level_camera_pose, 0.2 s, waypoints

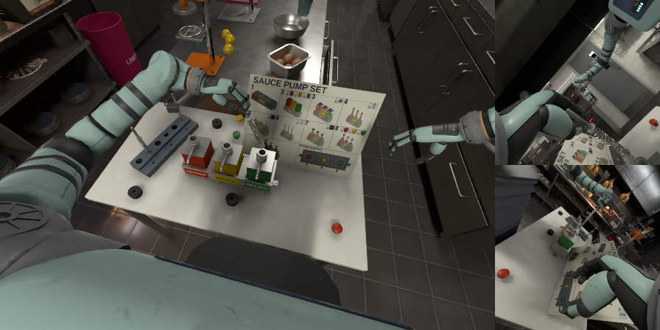R 393 417 286, 0 100 0, -88 0 48, 44, tips 12 11 105, 18 67 106, 3 67 106. L -13 361 390, 64 76 -16, -73 65 19, 0, tips 13 -36 104, 20 -51 106, 5 -43 104. Base. Head 14 57. Camera 704, 0 85 53, 100 1 0
R598604322500600500412500548044t500500500i500500500m500500500 L497590347564576484427565519000t500500500i500500500m500500500 B500500500 E500500

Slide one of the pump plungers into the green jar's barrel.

R598604322500600499412500548044 L498593347564575484427566518000t501493497i499506498m500501499 E495500
